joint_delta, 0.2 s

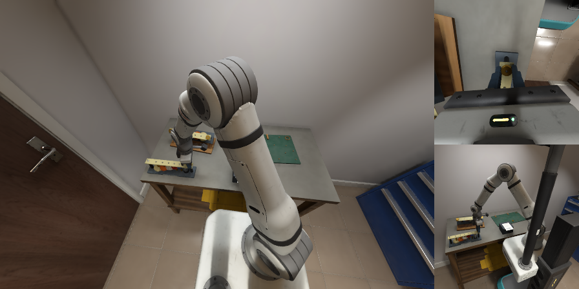R joints -48 32 115 0 33 127, 378 356 94, 0 0 -100, -98 -18 0, 22. Torso joints 520. Base. Head 8 51. Camera -1 160 746, 63 8 -77, 13 -99 0

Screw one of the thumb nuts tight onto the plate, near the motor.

R500500500500500509516 B500500500 E500500
